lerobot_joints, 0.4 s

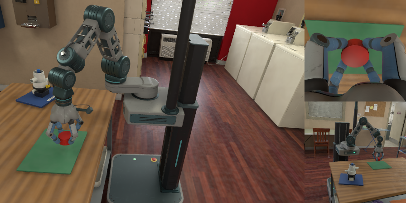R joints -8 -53 21 116 0 40 16, 399 341 73, 2 4 -100, 71 71 4, 52, tips 0 -35 156, 35 0 157, 0 36 157, -37 0 157. Torso joints 575. Base. Camera 150 1061 671, -11 -87 -49, -99 7 11
{"j1.pos": -8.3, "j2.pos": -52.8, "j3.pos": 21.0, "j4.pos": 115.8, "j5.pos": 0.0, "j6.pos": 40.5, "j7.pos": 16.1, "grip.pos": 33, "thumb_x.pos": 0.0, "thumb_y.pos": -34.9, "thumb_z.pos": 156.2, "index_x.pos": 34.7, "index_y.pos": 0.0, "index_z.pos": 157.0, "middle_x.pos": 0.0, "middle_y.pos": 36.3, "middle_z.pos": 157.2, "ring_x.pos": -36.7, "ring_y.pos": 0.0, "ring_z.pos": 157.2, "t1.pos": 575.0, "forward.pos": 0.0, "left.pos": 0.0, "turn_left.pos": 0.0}

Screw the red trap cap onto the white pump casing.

{"j1.pos": 5.7, "j2.pos": -57.2, "j3.pos": 7.1, "j4.pos": 124.6, "j5.pos": 1.7, "j6.pos": 30.5, "j7.pos": -12.0, "grip.pos": 23, "thumb_x.pos": 0.0, "thumb_y.pos": -14.4, "thumb_z.pos": 147.3, "index_x.pos": 1.8, "index_y.pos": 0.0, "index_z.pos": 140.5, "middle_x.pos": 0.0, "middle_y.pos": 3.8, "middle_z.pos": 141.5, "ring_x.pos": -3.4, "ring_y.pos": 0.0, "ring_z.pos": 141.4, "t1.pos": 574.9, "forward.pos": 0.0, "left.pos": 0.0, "turn_left.pos": 0.0}
